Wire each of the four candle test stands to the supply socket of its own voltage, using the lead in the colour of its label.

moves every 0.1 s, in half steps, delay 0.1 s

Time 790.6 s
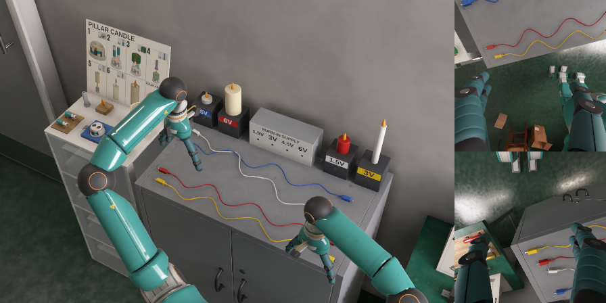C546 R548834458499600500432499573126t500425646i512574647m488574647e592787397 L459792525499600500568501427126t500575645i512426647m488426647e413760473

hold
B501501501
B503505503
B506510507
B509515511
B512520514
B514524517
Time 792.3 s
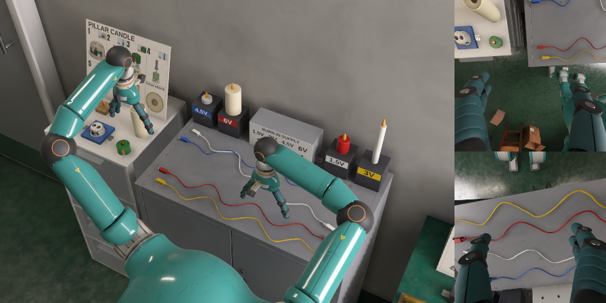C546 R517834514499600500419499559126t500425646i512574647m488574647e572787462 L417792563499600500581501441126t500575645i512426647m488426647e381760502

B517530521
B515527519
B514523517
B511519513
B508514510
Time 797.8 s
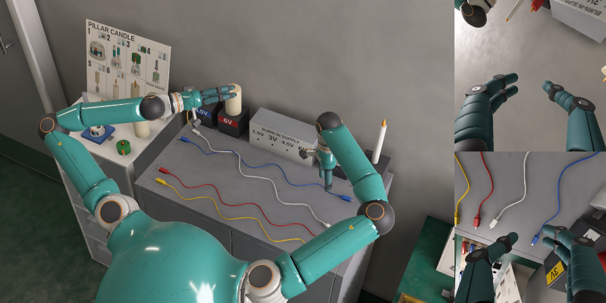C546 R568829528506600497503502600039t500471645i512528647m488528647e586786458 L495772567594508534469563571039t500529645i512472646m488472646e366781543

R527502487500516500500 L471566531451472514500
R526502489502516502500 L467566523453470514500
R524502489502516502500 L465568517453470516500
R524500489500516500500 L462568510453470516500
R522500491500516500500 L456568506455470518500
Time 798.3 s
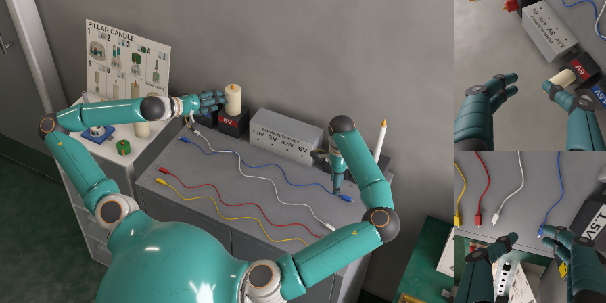C546 R576830525504600497520502598039t500471645i512528647m488528647e588787453 L486793576578541548445581521039t500529645i512472646m488472646e366781543

R520502493502516500500 L452568500457470518500
R518502495502518500500 L448568494457468520500
R514500501502516500500 L447564486457468522500
R512502509504514500500 L443562482459468524500
R509506516506514498500 L439560475459468524500
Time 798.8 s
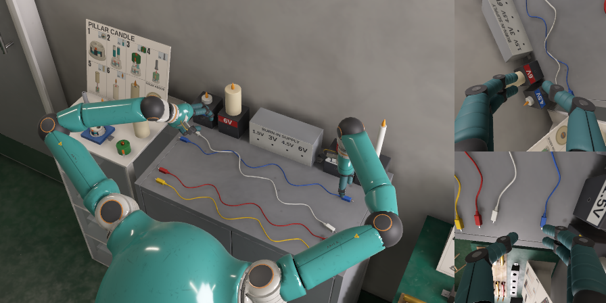C546 R581830523504600498535501594039t500471645i512528647m488528647e589787451 L472812575554571545433568471039t500529645i512472646m488472646e366782543

R509514522508514498500 L435554469461468526500
R509520524508512498500 L433548467461470528500
R509526522504508500500 L432544463463470530500
R507530518500506502500 L431542467465470531500
R506532510496506502500e497508514 L437544475467472529500
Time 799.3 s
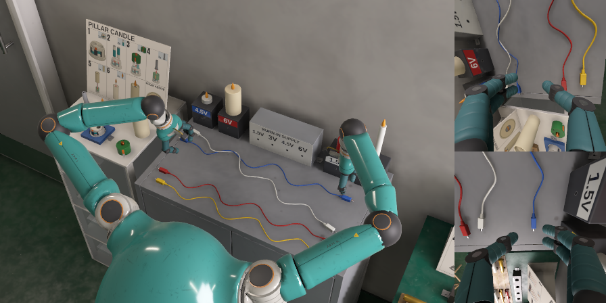C546 R584834529504600503545496589039t500471645i512528647m488528647e589789453 L453826566522594526435534432039t500529645i512472646m488472646e366782543

R504528506496504502500e498504510 L448546490471476523500
R504522504496502502500 L458550502477480517500
R502516502 L468546511483484511500
R502512502 L478534509488490507500
R500508502500502500500 L488520505494494504500
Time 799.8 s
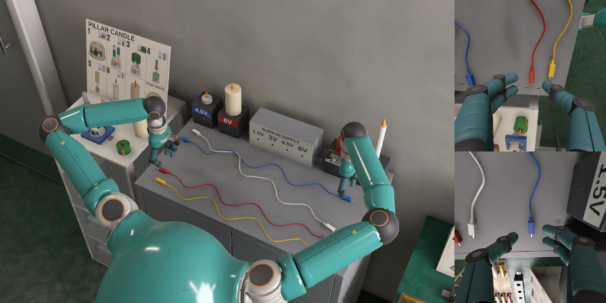C546 R585841530503600499548500588039t500471645i512528647m488528647e589791456 L439839564500600504448504415039t500529645i512472646m488472646e366785544

R500504500 L494510502498498502500
hold
hold
hold
R500510500500498500500t500505500i500495500m500495500 L504510500t500495500i500504500m500504500
R500520502 L506522500500502500500
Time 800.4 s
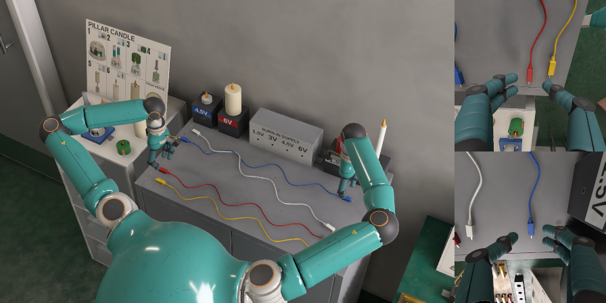C546 R585842531503600499549500587039t500471645i512528647m488528647e589792456 L437842564498600501450500413039t500529645i512472646m488472646e365785544

R500528502500498502500t500505500i500495500m500495500 L506530498t500495500i500504500m500504500
R500530502t500505500i500495500m500495500 L504532498502502500500t500495500i500504500m500504500
R500530500500498500500t500505500i500495500m500495500 L504532500t500495500i500504500m500504500
R498526500t500505500i500495500m500495500 L502530500t500495500i500504500m500504500
R500520500t500505500i500495500m500495500 L500522500t500495500i500504500m500504500
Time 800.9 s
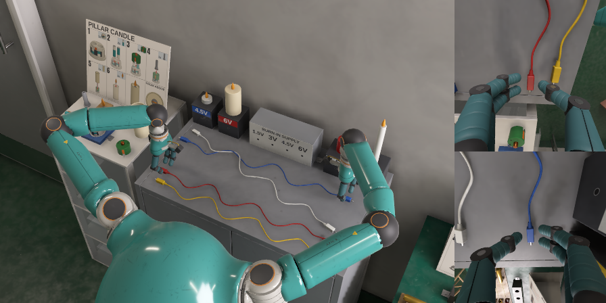C546 R585849531502600499547500588024t500479645i512520647m488520647e590795456 L438849564498600502449501414025t500521645i512478646m488478646e366786545

R500512500t500505500i500495500m500495500 L500514500t500495500i500504500m500504500
R500506500t500505500i500495500m500495500 Lt500495500i500504500m500504500
Rt500505500i500495500m500495500 L500502500t500495500i500504500m500504500
Rt500505500i500495500m500495500 Lt500495500i500504500m500504500
Rt500499500i500495500m500499500 Lt500495500i500504500m500504500
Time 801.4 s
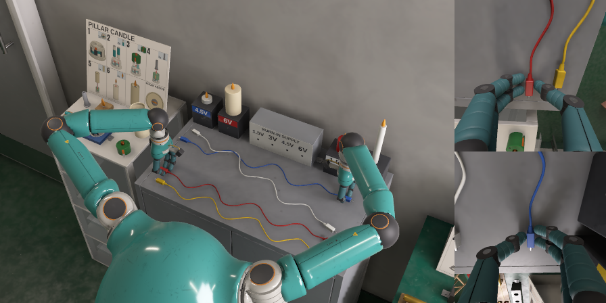C546 R585852531502600499547500588011t500486645i512514647m488514647e590796456 L438853564498600502449501414014t500514645i512483646m488483646e366787546

Rt500506497i500496498m500495498 Lt500501500i500504500m500499500
Rt500517491i500488494m500487494 Lt500494498i500504499m500504499
Rt500528485i500481490m500479490 Lt500483492i500512495m500513495
Rt500528483i500479489m500478488 L500500500t500473485i500519491m500521491
R500494500t500527484m500478489 L500494500t500474484i500520490
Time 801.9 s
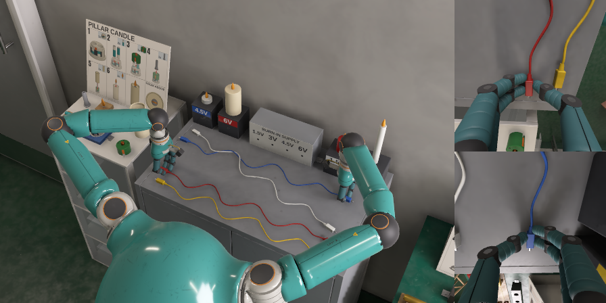C546 R585852531502600499547500588006t500488645i512511646m488512646e590796456 L438853564498600502449501414009t500512646i512486647m488485646e366787546

R500484500500498500500 L500484500500502500500t500481489i500515493m500515493
R500470500504486500500 L500470500500514496500t500483490
R498458502508474502500 L500458502502528492500t500481490m500516493
R488444507510460502500 L508442506504540490500
R471438515512452505500e494474498 L521436513505548488500
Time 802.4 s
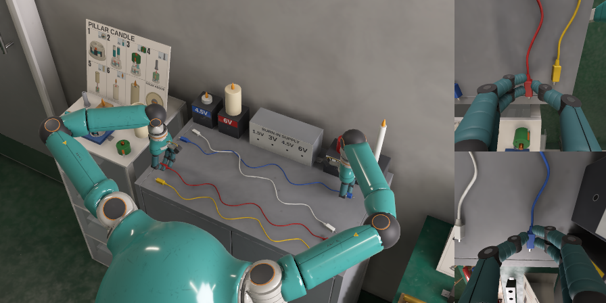C546 R585846531502600502538497592005t500489644i512511646m488512646e590795455 L438847564501600503440503420005t500509644i512487646m488486646e365787544

R449454528512448505500 L545450526503552486500e522480509
R428476539514448505500 L562472539503554486500
R418494547514448505500 L570488545505554486500
R418502547514448505500 L570502545505552486500t500480489i500517493m500517493
R416504546514448505500 L572504545505552484500
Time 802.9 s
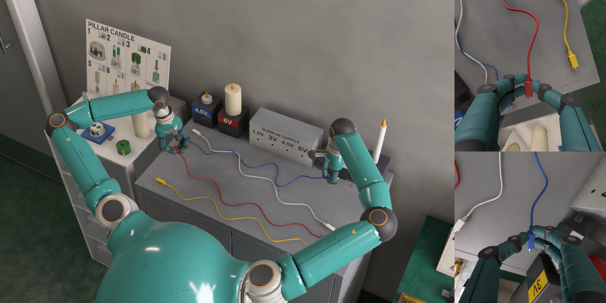C546 R570836539494599513492486599005t500489644i512511646m488512646e588792458 L451836572514599502411514457005t500509644i512487646m488486646e371783548

R416504546514448505500 L574502545507552484500t500481490i500515493m500516493
R418502549514448505500e478508541 L572502545507552484500t500480489i500517493m500517493
R418504549514448505500e474506545 L572504547507554484500t500477487i500519492m500519492
R422506549516448503500 L570510549505554484500t500475485i500521490m500521490
R434512549516448505500 L564518549505552486500t500473484i500522490m500522490
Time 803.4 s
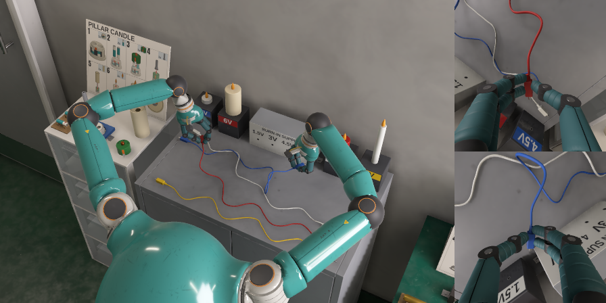C546 R547837552482596520447473581005t500489644i512511646m488512646e582794471 L471837584527596495404527505005t500509644i512487646m488486646e387783556

R458520548514448505500 L550522544507552486500t500476486i500520491m500520491
R480526543514448505500 L536524538507552484500t500474484i500522490m500522490e543522518
R495522532512456503500 L523522529505544486500t500476486i500520491m500521491
R503518522510466502500 L515516521504534490500t500481490i500516493m500516493
R505510514506482500500 L507510512504518494500
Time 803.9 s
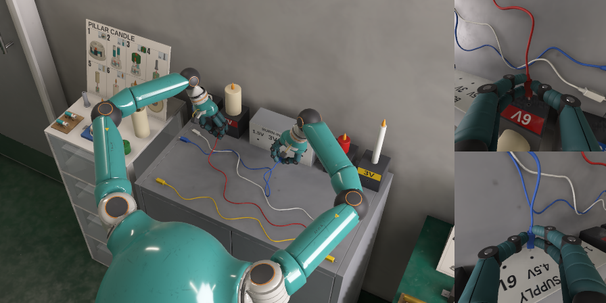C546 R536842564469593521420463548005t500489644i512511646m488512646e576802481 L484842594533593484419537545005t500509644i512487646m488486646e401789563

R504508508502494500500 L504506508
R502502504 Lt500481490
R502502500 L500502500
hold
L500500500
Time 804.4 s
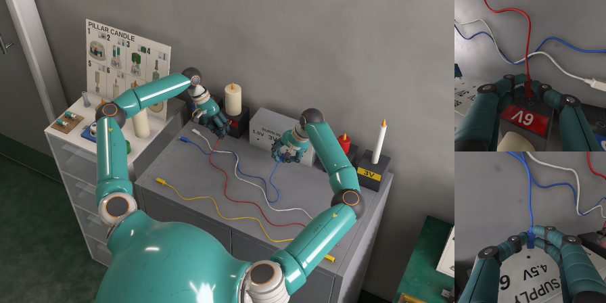C546 R537844566466592520415461536005t500489644i512511646m488512646e575804482 L485845596535592482426539555005t500509644i512487646m488486646e403791564

hold
R502500504 L502502502
R506502506 L502504504498502502500
R508502510 L502506504
R507502514 L504506504
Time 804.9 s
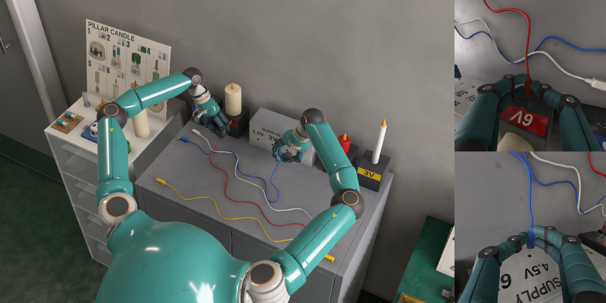C546 R538844567466592520416461537005t500489644i512511646m488512646e575804483 L485845597534592481426539555005t500509644i512487646m488486646e404792564

R505500514 L506504508
R505498512 L507502512
R506498510 L507500512
R508500510 L506500510
R509500514 L506500510
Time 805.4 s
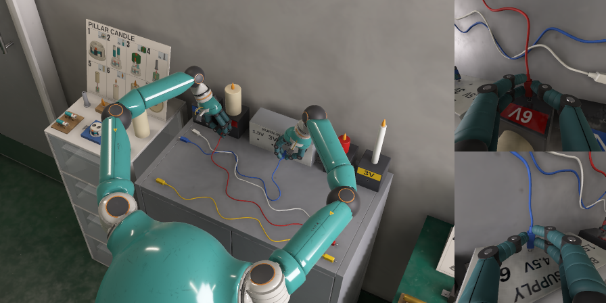C546 R539844570466592520416461537005t500489644i512511646m488512646e572804485 L487846599534592481426539555005t500509644i512487646m488486646e407793565

R511500518 L507500512
R513500521 L509500514
R515500523 L511502518t500478488i500518492m500518492
L511502520t500476486i500520491m500520491
R509500516504502498500 L511500522t500474484i500523490m500523490
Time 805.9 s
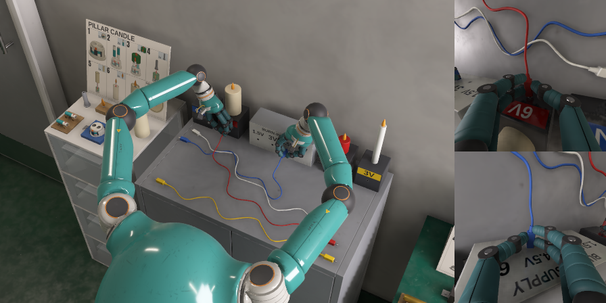C546 R540844572466592519415461536005t500489644i512511646m488512646e569804488 L488846601533592480426538555005t500509644i512486646m488486646e411794565

R506502510 L511502522
R504500506 L509502514
R502502502 L506500510i500522489m500522489
R500502500e508492490 L502500504
R500500500 L500500500
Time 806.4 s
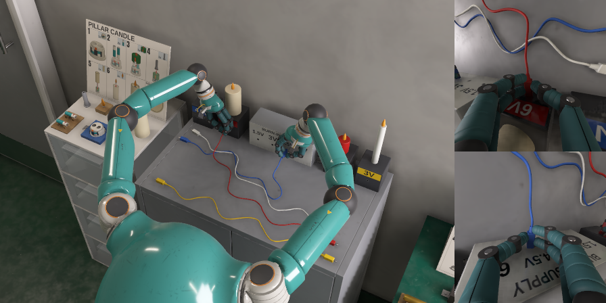C546 R540844572467592520415461536005t500489644i512511646m488512646e571804487 L488846602533592480426538555005t500509644i512487646m488486646e412794565

R500500500 L498500498
R500500500
Lt500476486i500520491m500521491
Lt500481490i500515494m500516493
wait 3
R500500500t500523487i500482491m500481490 Lt500484491i500513494m500514494
R502500502t500507495i500495497m500494496 L500500500t500498497i500502498m500503498
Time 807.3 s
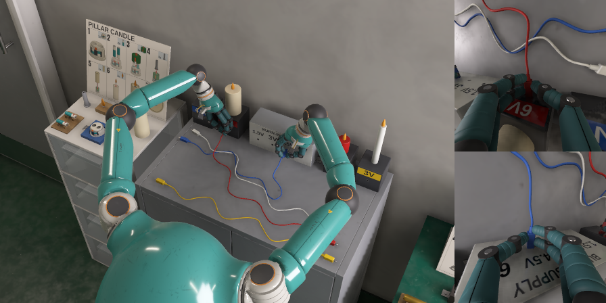C546 R540844572467592520415461536005t500490644i512511646m488512646e571803486 L488846602534592481426539555005t500509644i512487646m488486646e410794565

Rt500489501i500511501m500510500 Lt500514501i500490500m500491500
R500498500t500482502i500516501m500515501 Lt500519501i500486500m500486500
R500492494t500480502i500517501m500516501 L494494498t500519502i500485501m500486501
R499486484t500489501i500510500m500509500 L486484491t500510501i500492501m500492501
R497476470t500497500i500503500 L477474481t500503500m500497500e466480491
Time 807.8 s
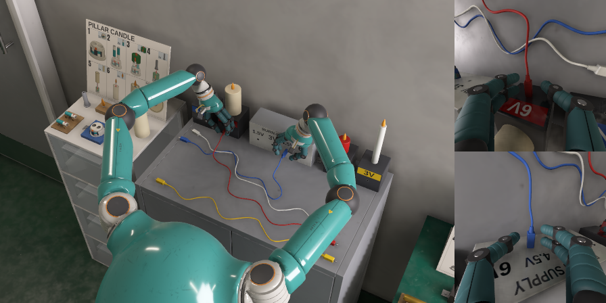C546 R540844571467592520415461536033t500474645i512525647m488525647e571803486 L488846601534592481426538555034t500526645i512475646m488475647e410793565

R498468456498502500500 L467468473500498500500e456474488
R505466438496512500500 L456466460498488504500e437476481
R511472422494524500500 L444472450496474508500i500501500e425474475
R520482413490536500500 L440478443496460510500
R526492411486544499500 L441490439495452514500
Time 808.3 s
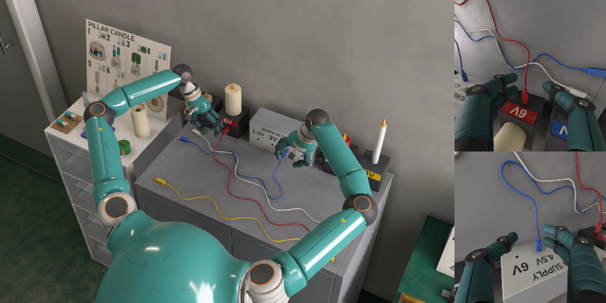C546 R541836558469593522419462545040t500471645i512528647m488528646e581799474 L478838593533593484420537547040t500529645i512472647m488472647e396787561

R530498413486546497500 L441496437495450516500
R530504415486548497500 L441500437493448514500
R532504413486548497500 L441500437493446514500
R532502415486548497500e521478425 L441500439493448516500
R532502415486548497500 L441500439495448516500
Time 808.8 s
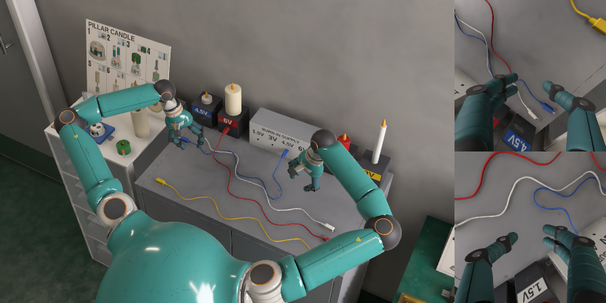C546 R551835532483596522449472581040t500471645i512528647m488528646e591795453 L460836575526597496403526498039t500529645i512472647m488472647e376784551

R530502415486546499500 L441502439495448516500
R530504415484546499500 L443502439493448516500
R530500415486548497500 L443502439493448516500
R532500415486548495500 L446508444495448514500
R532502417486548497500 L452516450495448514500
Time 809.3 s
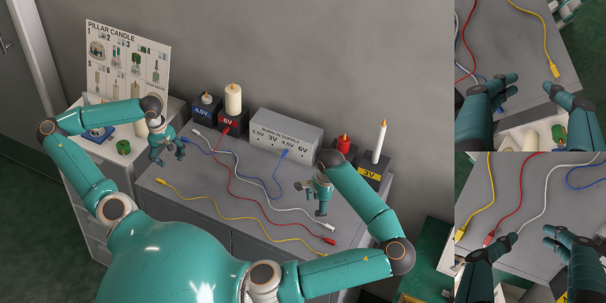C546 R559836508493599515490484598040t500471645i512528647m488528646e594791433 L443836559513599503413512451039t500529645i512472647m488472647e364785543

R527508425486548497500 L467524465493448516500
R525516435486546497500 L483530479493450516500m500501500
R518524455486546497500 L492528492495456514500
R511528472486546497500 L498518498498466510500
R505524488488540497500 L500510500498480506500
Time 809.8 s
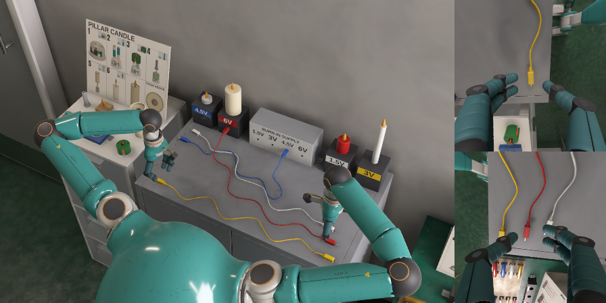C546 R566840491500600505533496594040t500471645i512528647m488528646e594790419 L436843552499600502442501418039t500529645i512472647m488472647e362787542

R500518496490530498500
R500508498494516498500 L500500500
R500502500
hold
hold
R502510502t500505500i500495500m500496500 L500510500t500495500i500505500m500505500
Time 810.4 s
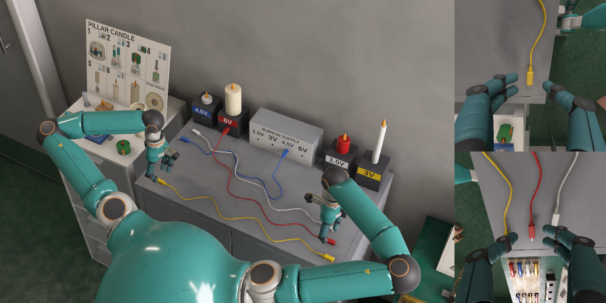C546 R566843490502600498550500587040t500471645i512528647m488528646e594791421 L436844552497600501447500415039t500529645i512472647m488472647e363786543

R504520502 L500520500500500498500
R504524500t500505500i500495500m500496500 L500526500t500495500i500505500m500505500
R504526500502500500500t500505500i500495500m500496500 L500528500t500495500i500505500m500505500
R502526500t500505500i500495500m500496500 L500526500t500496500i500505500m500505500
R502524500t500505500i500495500m500496500e498496498 L500524500502500500500t500495500i500505500m500505500
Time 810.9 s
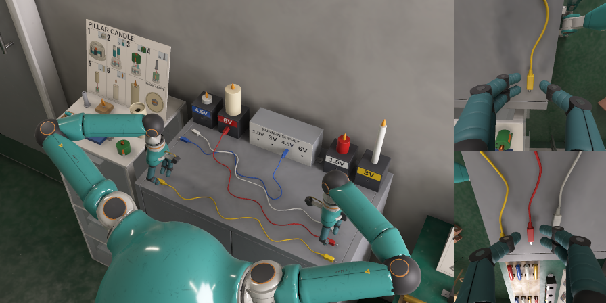C546 R567848490502600499550500587029t500477645i512522647m488524646e594792421 L436849552498600501447500415027t500523645i512478647m488478647e363787543

R500518500t500505500i500495500m500496500e498496500 L500520500t500496500i500505500m500505500
R500510500t500505500i500495500m500496500 L500512500t500496500i500505500m500505500e500494498
Rt500505500i500495500m500496500 Lt500496500i500505500m500505500e500494498
Rt500505500i500495500m500496500 L500502500t500496500i500505500m500505500
Rt500505500i500495500m500496500 Lt500496500i500505500m500505500
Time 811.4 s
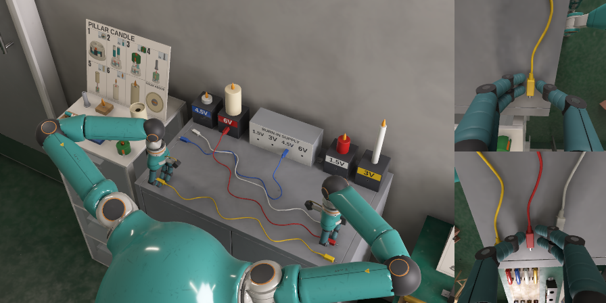C546 R567852491502600500550499587015t500485645i512515647m488518646e594792420 L437853552499600502447501415014t500516645i512485647m488485647e363787543

Rt500505500i500495500m500496500 Lt500495500i500505500m500505500
Rt500500499i500500499m500496501 Lt500499500i500501500m500501500
Rt500506497i500495498m500497499 Lt500489495i500509496m500509496
Rt500517491i500486494m500488495 Lt500478489i500517492m500517492
Rt500527485i500479490m500481490 L500502500t500471483i500523488m500523488
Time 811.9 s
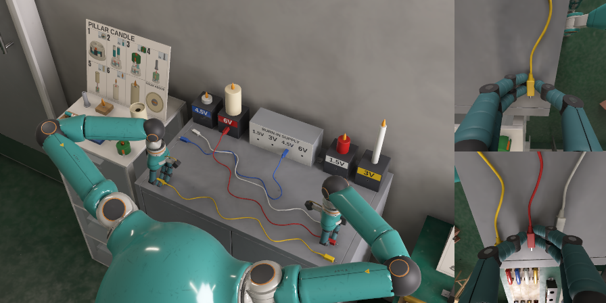C546 R567852490502600500550499587009t500487645i512513646m488514647e594792420 L436853552498600502447501415008t500514646i512488647m488488647e363788543

R500494500i500479490m500481490 L500494500t500473484
R500486500500498500500t500519490i500484493m500486494 L500486500500502500500t500475486i500521490m500522489
R500472500504488500500 L500472500500510496500t500481490i500516493m500517492
R500458502506476502500 L502458500502520494500
R495444514508464502500 L512442501502528492500
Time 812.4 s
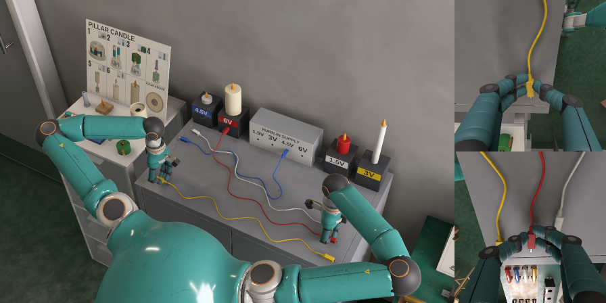C546 R567849491502600501546498589005t500490644i512512646m488514646e594791420 L437850552499600502444501417005t500512644i512489646m488489646e362787542

R491438534512456503500 L528434505502534490500
R481458559512454503500 L554450512502538490500
R475480577512454503500 L577472515504540490500
R472494587512452503500 L589490518504538490500
R470500589514452503500 L593498518502538490500e566474537
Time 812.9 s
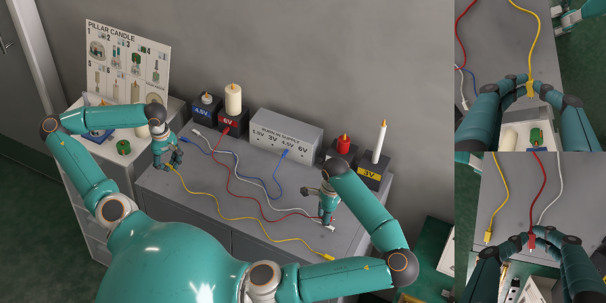C546 R563837502497599510510490599005t500490644i512512646m488514646e594790427 L447837554508600503421509439005t500512644i512489646m488489646e368783545

R470502589514452503500 L591502518503538488500t500480490i500517492m500518492
R470502589514452505500t500520489i500483492m500485493 L591500518505538488500t500477488i500520491m500520491
R470504589514452505500t500523487i500481491m500482492 L591502518505536488500t500475485i500522489m500522489
R472502591514454503500t500522488m500483493e483512571 L591502518505536488500t500475486i500521490
R472502589514454503500t500520489i500483492m500485493e479510571 L591500518505538488500
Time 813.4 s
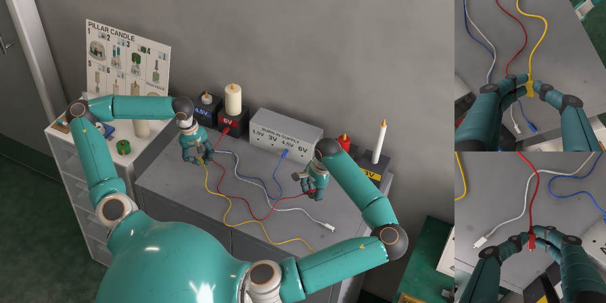C546 R555837527487597519466478591005t500490644i512512646m488513646e592794447 L473837558518598501406518470005t500512644i512489646m488489647e387779555

R472502589514452503500e475512571 L591500518503538488500t500474484i500523488m500523488
R478508587514452503500t500523487i500481491m500482492 L591502518503538488500
R484516583514452503500t500520489i500483492m500485493 L591504520505538488500
R495518570514452503500t500523487i500481491m500482492 L593500520505538488500e577512513
R506522552514454503500t500525485i500479490m500480491 L593502520505538488500e578514509
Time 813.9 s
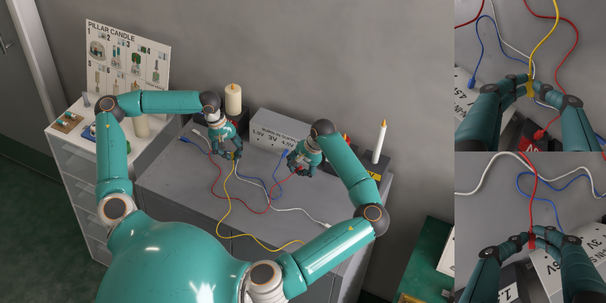C546 R548839548476595521434468568005t500490644i512512646m488514646e585798467 L496837563526596495404527502005t500511644i512489646m488489647e407781561

R510520536514462503500t500526484i500478489m500479490 L587510522505538488500e578520507
R509518524510470500500t500524486i500479490m500481491 L577516527505538488500
R505512514506482500500t500519491i500484493m500486494 L559522531505538488500
R504506508t500518491 L541526532505536488500
L525522527504530490500t500476487i500521490m500522490
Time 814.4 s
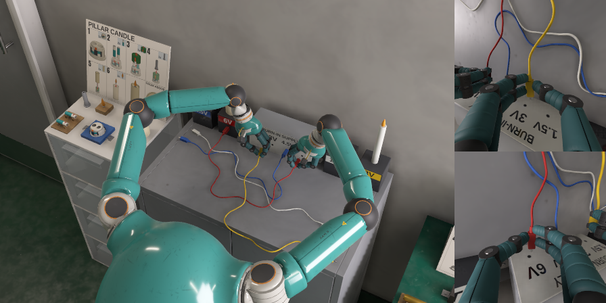C546 R549844560466592521416461537005t500490644i512512646m488514646e582804474 L520841569533593486415536540005t500511644i512489646m488489647e427788563

L515516519502524492500t500482491i500516493m500517492
L510512510502514496500
L504508506502504498500
R500500500 L502504504
hold
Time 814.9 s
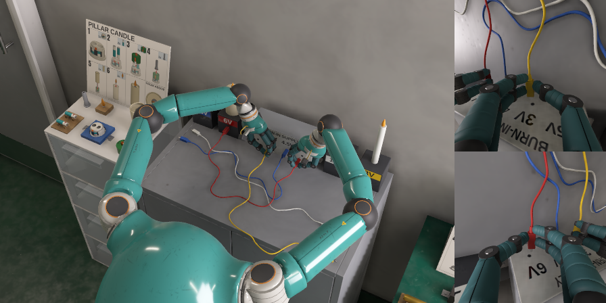C546 R550844560466592521416461536005t500490644i512512646m488514646e582804474 L524845574535592482426539555005t500511644i512489646m488489647e432794564

hold
hold
R502502502498504500500 L500502504498502500500
R504504506496508502500 L502502508498504502500
R506502508 L506502508
R506500508500504500500 L508500508
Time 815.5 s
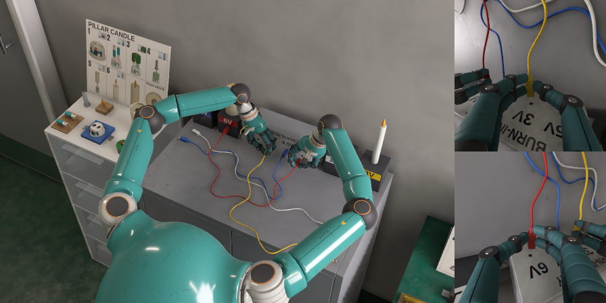C546 R550845561466592521417461539005t500490644i512512646m488514646e581804475 L524846575534592481426539555005t500512644i512489646m488489647e433795564

R506498508 L504500508
R506500508500500500500 L504500508
R506500510 L506500510
R506500510 L507500512
R507498514t500520489i500483492m500485493 L507500514
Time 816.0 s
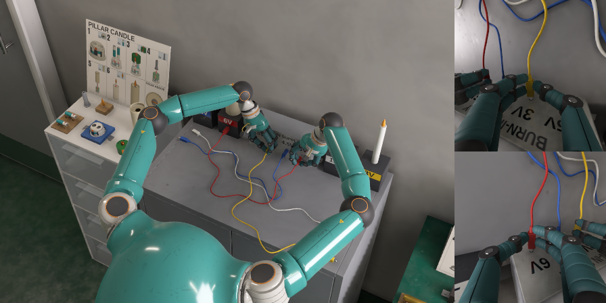C546 R551845563466592521418461541005t500490644i512512646m488514646e580804477 L526846577534592480427539556005t500512644i512489646m488489647e436796563

R511500518t500523487i500481491m500482492 L509500516500500498500t500479489i500519491m500519491
R513500521t500525485i500478490m500480491 L511500520t500476487i500521490m500521490
R515500523t500526484i500477489m500479490 L511500522t500474484i500523488m500523488
L511502522m500523488
L507502516
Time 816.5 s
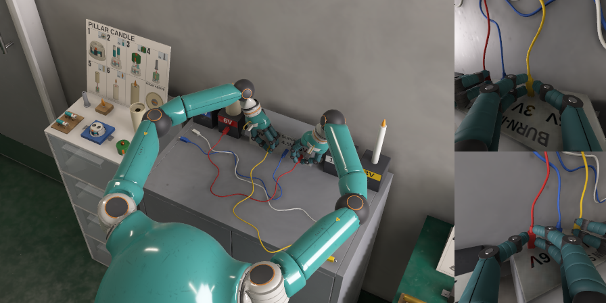C546 R552845565466592520417461540005t500490644i512512646m488513646e577804480 L527845578534592479427540556005t500511644i512489646m488489647e439797562

R506502510 L504500510
R504502504 L502500504
R502502500 L500500500e490490502
R498502498 L498500498
L498500498
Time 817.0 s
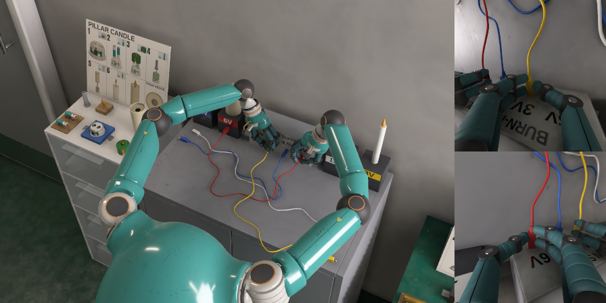C546 R553845565466592520417461540005t500491644i512512646m488513646e578804479 L527846579534592480427540556005t500511644i512489646m488489647e438796563

Rt500524486i500479490m500481491 L498500498t500476487i500521490m500522489
Rt500519491i500484493m500486494 Lt500481491i500516493m500517492
Rt500518491 Lt500479489i500518492m500519491
Lt500478488i500519491m500520490
R500500500t500510494i500492496m500492496 Lt500486493i500511495m500512494
R500500502t500494499i500505499m500505499 L500500500t500504499i500495499m500496498
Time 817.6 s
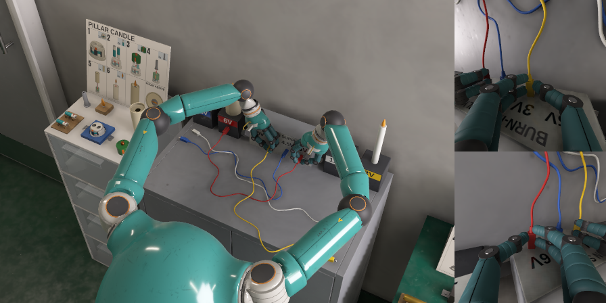C546 R552845564466592521418461541005t500490644i512512646m488514646e579805478 L527846579535592480427540556005t500511644i512489646m488489647e437796563

Rt500482501i500515500m500513500 Lt500516501i500485500m500485500
R502498500t500481502i500516501m500514501 L498498500t500518501i500483500m500483500
R500492492i500513501 L494492496i500486501
R499484482t500495501i500505501m500504501 L486484489t500506500i500494500m500494500
R497476470t500499500 L475474485t500501500
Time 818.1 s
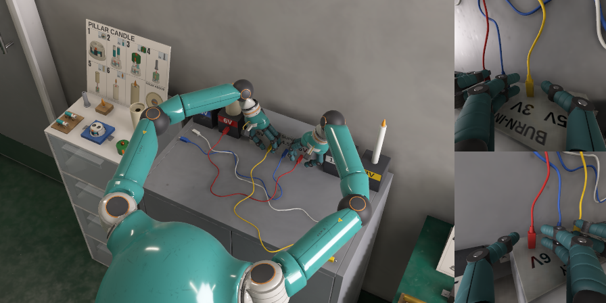C546 R552844564466592521418461541037t500472645i512527646m488527646e579804478 L527845579535592480427540556037t500528645i512474646m488474646e436795563

R498470458498502500500 L461468484500498502500
R500470448496514500500e528478455 L442466488498488506500
R504474442494526500500e530476447 L428468495496474510500
R509482440490538500500e528476443 L420480507495460514500
R513490440486548499500 L417492518493452518500
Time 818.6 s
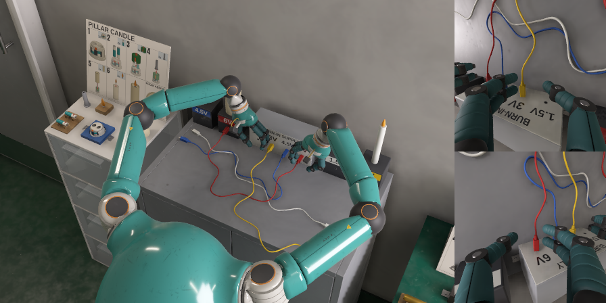C546 R553837552469593522422462550040t500471645i512528647m488528647e585800467 L514837576533593483420537548040t500529645i512472646m488472646e423790564

R517496439486552499500 L417498526493448518500e444478494
R519500439486552497500 L419500529493446518500e444478490
R519500439486552497500 L419498527493446520500e450480488
R517500441486552499500 L419500527493448520500
R519502441486552499500 L419500529493448518500
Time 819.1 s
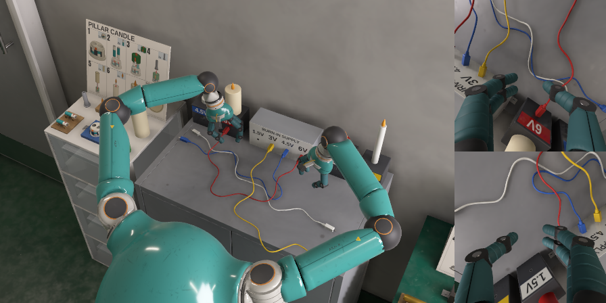C546 R557835538481595523449470581040t500471645i512528647m488528647e591795452 L494836582525596492404526507040t500529645i512472646m488472646e407784562

R519502441486552497500 L419500529493448518500
R519500441486552497500 L419500529493448520500
R519500441486552499500 L421500527493448520500
R519502441486552499500e502484460 L427502525495448520500e476492491
R519502441486552497500 L433506525495446520500e482492491
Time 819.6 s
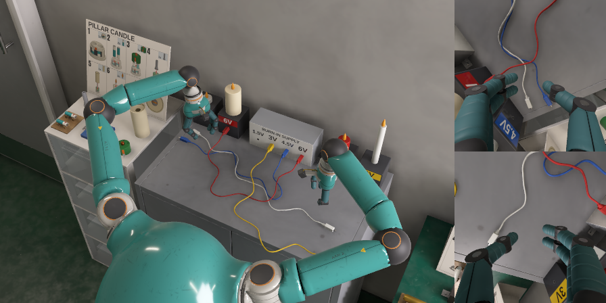C546 R562836521492598518494482598040t500471645i512528647m488528647e593792440 L471836590512599495410509458040t500529645i512472646m488472646e396782559

R518506443486552497500 L447508520493446518500e494494496
R516514445486552499500 L461514514493450518500
R514520457486552499500 L480514509495458516500
R509526472486552497500 L492514504497466512500
R505524486488544497500 L498510502498480508500
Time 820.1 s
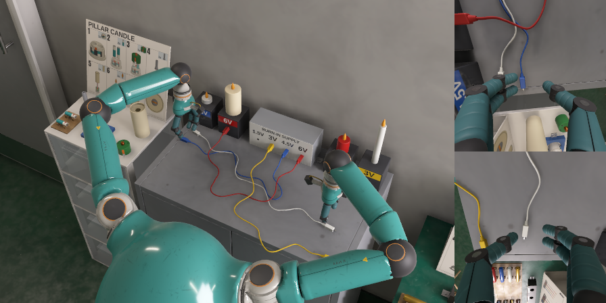C546 R568838505500600506546495589040t500471645i512528647m488528647e594790431 L456838595497600492443492419040t500529645i512472646m488472646e395781558

R502518496490534498500
R502510500494518500500
R500504500498506500500
hold
hold
